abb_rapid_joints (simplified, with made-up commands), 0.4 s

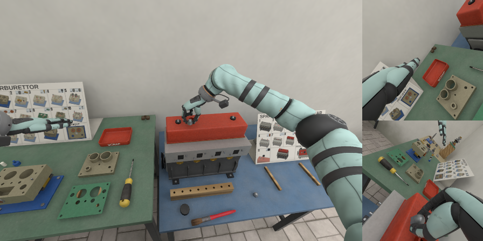R joints 78 49 -53 80 130 -86 -13, 547 -104 1063, 0 0 -100, 15 99 0, 7, tips 13 26 104, 13 53 105, 6 38 53. L joints 43 99 -24 124 106 -75 55, 437 325 1106, -1 1 -100, -98 21 1, 25, tips 46 -87 63, 22 -120 81, 4 -129 86. Torso joints 275. Base. Head -7 34. Camera 130 -10 1414, 77 -11 -63, -13 -99 1
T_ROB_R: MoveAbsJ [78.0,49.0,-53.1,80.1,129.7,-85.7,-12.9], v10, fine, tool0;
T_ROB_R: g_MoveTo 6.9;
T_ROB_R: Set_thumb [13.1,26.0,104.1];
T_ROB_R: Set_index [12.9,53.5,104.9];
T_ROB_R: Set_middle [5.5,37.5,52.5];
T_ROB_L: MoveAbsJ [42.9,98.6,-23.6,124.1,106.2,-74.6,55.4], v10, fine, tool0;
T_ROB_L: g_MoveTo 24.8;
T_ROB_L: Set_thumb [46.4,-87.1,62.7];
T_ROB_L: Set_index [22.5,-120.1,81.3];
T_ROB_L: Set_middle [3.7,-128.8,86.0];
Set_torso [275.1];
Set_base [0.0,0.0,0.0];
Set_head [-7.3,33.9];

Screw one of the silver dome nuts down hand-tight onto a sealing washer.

T_ROB_R: MoveAbsJ [84.7,34.2,-53.3,56.3,133.7,-94.0,-25.2], v300, fine, tool0;
T_ROB_R: g_MoveTo 0.0;
T_ROB_R: Set_thumb [14.0,37.1,100.8];
T_ROB_R: Set_index [14.9,42.5,101.6];
T_ROB_R: Set_middle [5.5,37.0,53.2];
T_ROB_L: MoveAbsJ [42.8,98.8,-23.5,124.3,106.2,-74.4,55.5], v10, fine, tool0;
T_ROB_L: g_MoveTo 24.4;
T_ROB_L: Set_thumb [46.5,-87.0,62.8];
Set_base [0.0,0.1,0.0];
